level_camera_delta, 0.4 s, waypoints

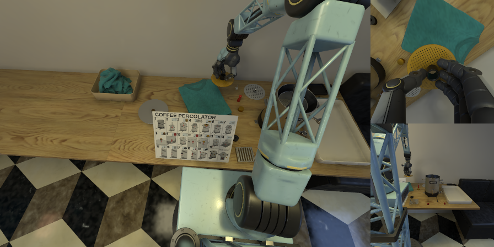R 229 693 742, -3 100 3, -68 -4 73, 26, tips 0 -24 175, 30 20 177, 0 25 178, -30 20 177. Base. Camera 926, 0 86 51, 100 0 0

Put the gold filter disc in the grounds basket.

R640443455500479500485t500506498i500500500m500493499r500500500
